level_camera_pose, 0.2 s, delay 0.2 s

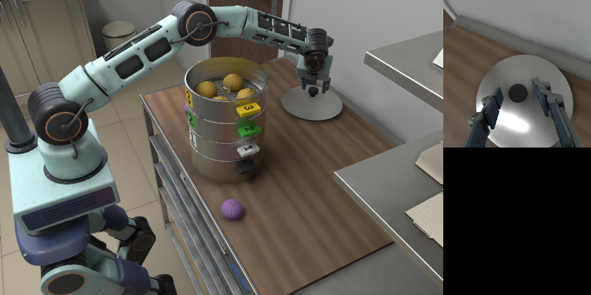R 304 698 1089, 21 81 55, 93 0 -36, 56. Base. Camera 789, -1 67 75, 100 1 0
R576675522521581555593500464056 B500500500

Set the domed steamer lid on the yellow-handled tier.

R576678523521581555593500464056
